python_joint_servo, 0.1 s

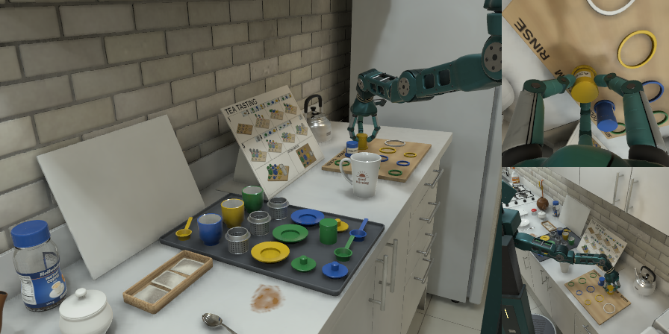R joints 92 65 28 -16 -53 -157, 32 -666 59, -2 -5 -100, 35 94 -6, 35, tips 0 -26 152, 21 12 152, -23 13 151. Torso joints 692. Base. Camera 899 746 539, -27 -90 -34, -95 30 -5
arm.servo_j([1.604, 1.140, 0.487, -0.274, -0.917, -2.733])
arm.gripper.move(0.035)
arm.move_thumb(0.000, -0.026, 0.152)
arm.move_index(0.021, 0.012, 0.152)
arm.move_middle(-0.023, 0.013, 0.151)
torso.move(0.692)
base.move(0.000, 0.000, 0.000)

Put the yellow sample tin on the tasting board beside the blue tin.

arm.servo_j([1.604, 1.143, 0.473, -0.277, -0.906, -2.729])
arm.gripper.move(0.020)
arm.move_thumb(-0.001, -0.013, 0.146)
arm.move_index(0.011, 0.006, 0.147)
arm.move_middle(-0.011, -0.002, 0.144)
